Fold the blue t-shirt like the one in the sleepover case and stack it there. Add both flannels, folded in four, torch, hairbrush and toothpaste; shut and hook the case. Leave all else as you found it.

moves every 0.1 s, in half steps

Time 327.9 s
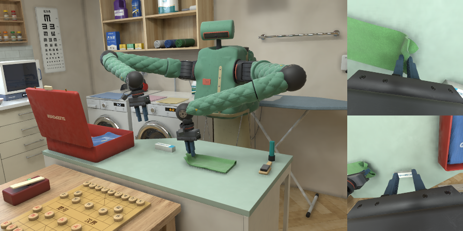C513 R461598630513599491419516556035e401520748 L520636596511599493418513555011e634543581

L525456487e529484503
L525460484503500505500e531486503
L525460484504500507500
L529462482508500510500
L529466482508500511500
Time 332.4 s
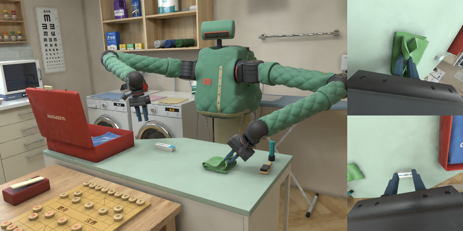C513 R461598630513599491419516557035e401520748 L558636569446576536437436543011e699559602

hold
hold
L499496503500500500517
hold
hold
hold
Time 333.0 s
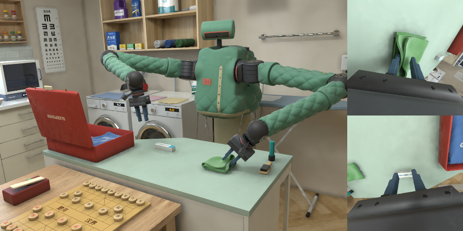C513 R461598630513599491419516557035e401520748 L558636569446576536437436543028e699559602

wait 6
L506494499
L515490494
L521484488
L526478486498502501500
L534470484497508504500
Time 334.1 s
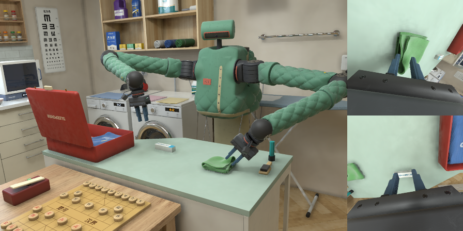C513 R461598630513599491419516556035e401520748 L563633567446576536437436543028e701558604

L539462483494512506500
L541450484491520509500
R501498502 L540440490489526513500
R506498499 L538438491488528516500e511490508
R513498495 L540438490487530518500e511490508
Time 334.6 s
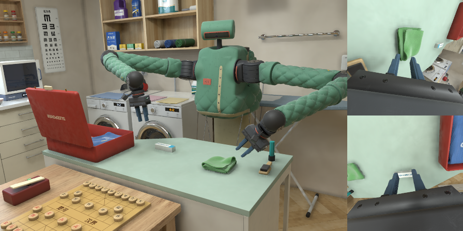C513 R462598629513599491419516556035e401520747 L573621562446574540453434559028e708556608

R522498490 L541444491485530518500e511492508
R527502487 L540452494486526517500e512498509
R520498491 L524468498492516511500e504498503
L508486502497506504500
hold
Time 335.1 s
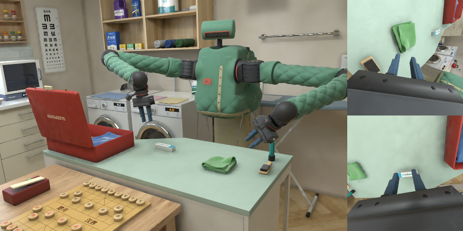C513 R466598627513599491419516557035e403520743 L581611561445571543473436572028e713554612

R497498504
hold
hold
R522498490498500501515 L519490501491508509527
R542500477 L535484501485516518500
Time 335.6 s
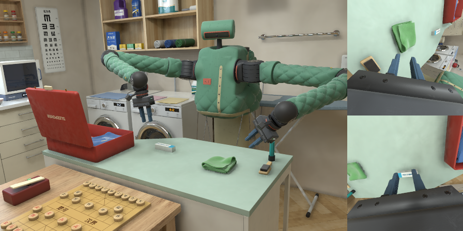C513 R467598626513599491419516557035e404520742 L581611561445571543473436572028e714554613

R560502467e529496432 L545484503480518522500
R562502464 L543486504481518524500
R564502463 L543488504481518524500
R564502463 L541486505479518525500
R562502464e539502426 L540486506478518523500
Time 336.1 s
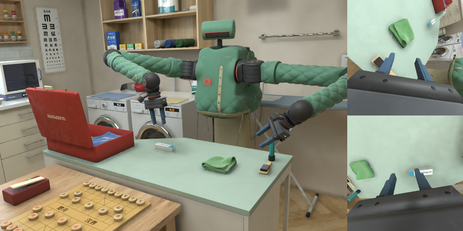C513 R482600617513599491419516557050e411519726 L593608561437566541499447585055e723553621

R565502464 L544486506478518523500
R567504464 L544486506478518523500
R565508464 L544486506480518522500
R565514464e546510429 L542486506481518524500
R563518465 L544488506479518525500
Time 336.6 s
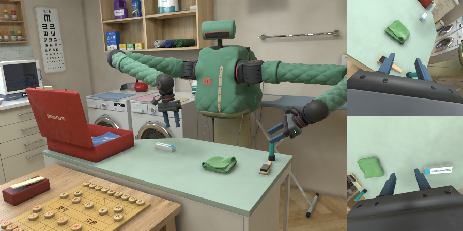C513 R501602605513599491419516557050e421519710 L605605561429559540525469591055e731552630

R561522466498500501500 L545490507479518525500
R560524467 L544492510481518524500
R561526469 L547506520486518524500
R561528469e553524434 L551524527491518525500
R560526467e553522439 L550536534496516523500
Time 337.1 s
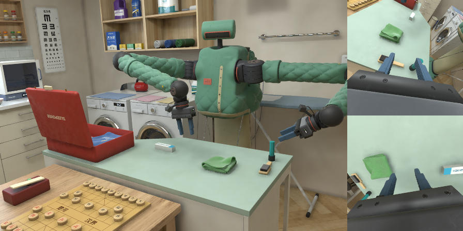C513 R518610596512599491419515557050e432523695 L618607565424548544545490589055e737550637

R561528466500500500500e554526441 L548542538500514521500
R555524472e553530443 L541540537502512520500
R547520477e546524454 L535534531502510517500
R540516481 L531528527502508512500
R530512484 L523522522500506509500
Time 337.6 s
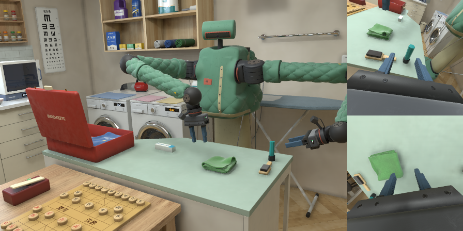C513 R531617588512599491419515557050e443527684 L629618573422534552555498584055e739550641

R524508489 L517514518499504507500
R515504494 L512510514501504506500
R508500498 L507504508
R503498501
hold
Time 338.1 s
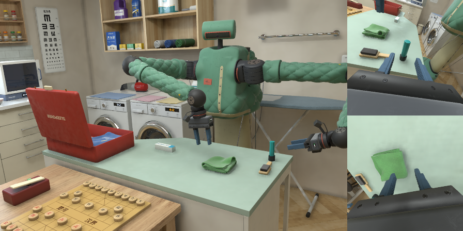C513 R535618585512599491419515557050e446528681 L632621575422530554557500582055e740550641

hold
hold
hold
R497496504
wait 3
R501502502500500500490 L495500507500498500495
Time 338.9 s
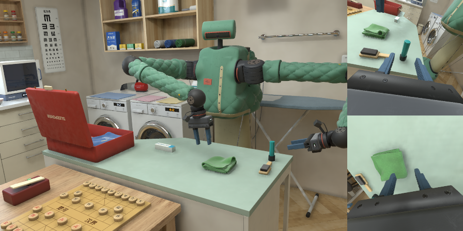C513 R535618586512599491419515557050e446528681 L631621575422531554557500582055e740550641

R503508501 L491502512500494500500
R504514500 L488506516500492500500
R504518500e515518485 L486508517498490501500e502512504
R506522499 L481510520498488501500e505520509
R507526496e515522485 L477510524499484503500e508524514
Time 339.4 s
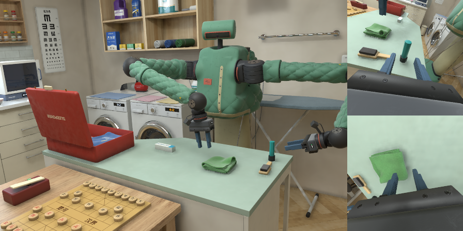C513 R536623585512599491419515557040e447531679 L628623578418530548551500586050e742551644

R509530495e519530480 L477514524501484502500e508522511
R511530494e521532480 L469518526501484502500e505522509
R511540496e522540479 L465524528500486500500e502526504
R511536494e523534480 L463514525500488500500e496514497
R511538494e523536480 L462514523500490500500e492512489
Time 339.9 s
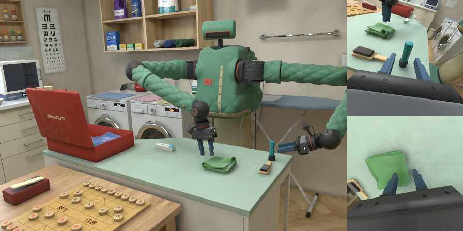C513 R539633583512599491419515557040e450537676 L620628584412529538540500592050e744556649

R509532495e522534481 L465512519e490508482
R508526498e519528485 L472508515500496500500e486508478
R506518499e516524487 L479506512e489506481
R504512500e513520491 L484504509
R503504501 L492500507
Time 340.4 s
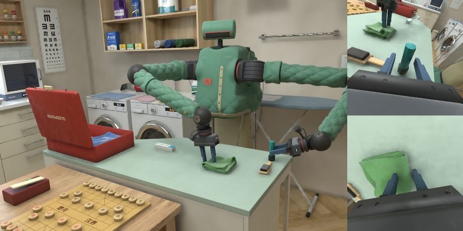C513 R541640581512599491419515557040e453541674 L613631587411529535536500593050e744559648

hold
hold
R499498503
hold
L499496503
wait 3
R501500502
hold
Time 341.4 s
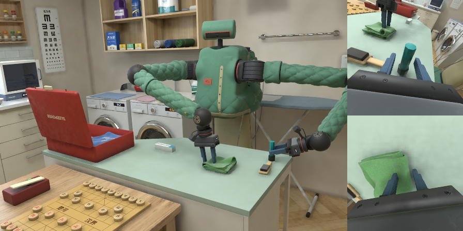C513 R541640581512599491419515557040e453541674 L613631587411529535536500593050e744559648

R499500503
R499500503
hold
hold
R501500502
hold
hold
R499500503
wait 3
R501500502500500500497
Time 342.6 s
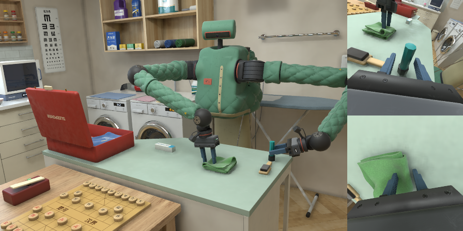C513 R541641581513599491419515557040e453542674 L613631587411529535536500593050e744559648

hold
hold
R499500503500500500497
hold
R499500503500500500497
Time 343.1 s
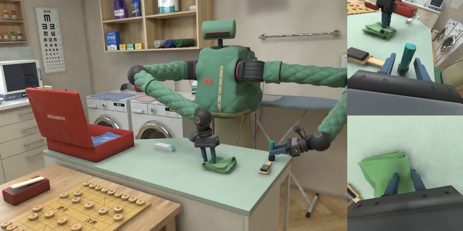C513 R541641581513599491419516556034e453542674 L613631587411529535536500593050e744559648

hold
R499502503501500502497
hold
R497500504500500500497
R497502504
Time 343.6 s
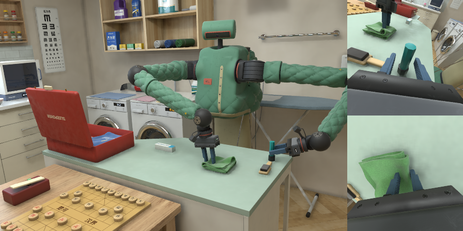C513 R542641581513599491419516556028e453542674 L613631587411529535536500593050e743559648

R497502504500500500497
R499502503
R499502503501500502497
hold
R497502504501502502497
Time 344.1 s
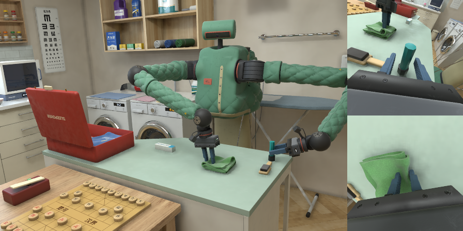C513 R542641581513599491419516556024e453542674 L613631587411529535536500593050e743559648

hold
R497502504500500500497
hold
R497504504501500502497
hold
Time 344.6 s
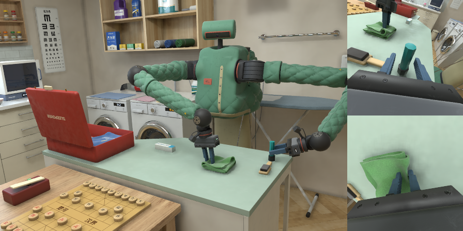C513 R541641581513599491419516557019e453542674 L613631587411529535536500593050e743559648

R497502504501500502497
hold
R499504503500500500497
R499502503
R499502503501500502497
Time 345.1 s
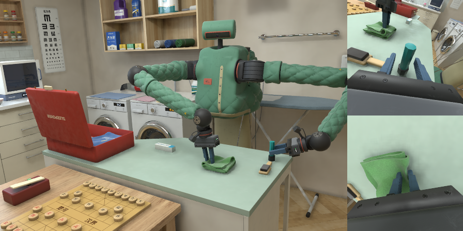C513 R542640581513599491419516557017e453543674 L613631587411529535536500593050e743559648

hold
R500502504500500500497
hold
R499504503500500500497
R499502503
hold
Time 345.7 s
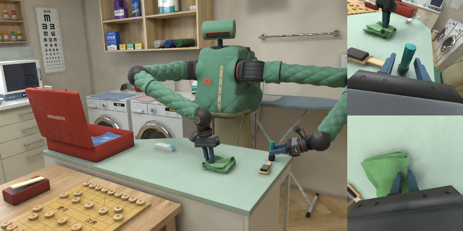C513 R542640581514599491419516556015e453543674 L613631587411529535536500593050e743559648

R501502502
hold
R502502504501500502497
hold
hold
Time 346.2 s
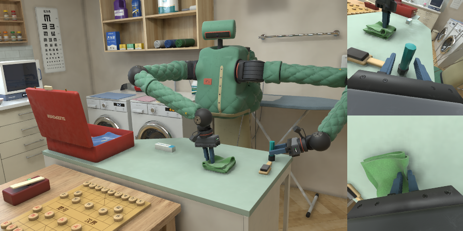C513 R542640581513599491419516557015e454542673 L613631587411529535536500593050e743559648

R501502502
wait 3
R504502503
hold
R503502501498500501497
hold
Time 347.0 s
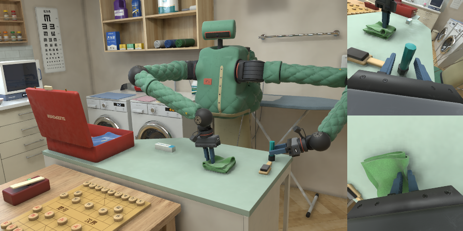C513 R542640580513599491419515557015e454542673 L613631587411529535536500593050e743559648

hold
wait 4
R500502504500500500494 L499496503498498501492
hold
R502502504500500500494 L499496503500500500500
hold
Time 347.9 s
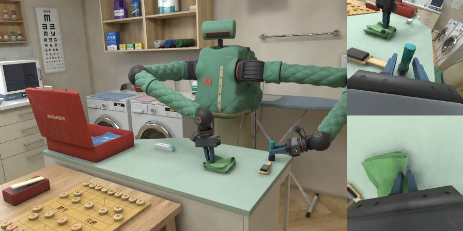C513 R542640580512599491419515557012e454542673 L613631587411529534536501593042e744559648

L501496502499500498492
R499502503500500500495
L499496503500500500492
hold
L499498503500500500492
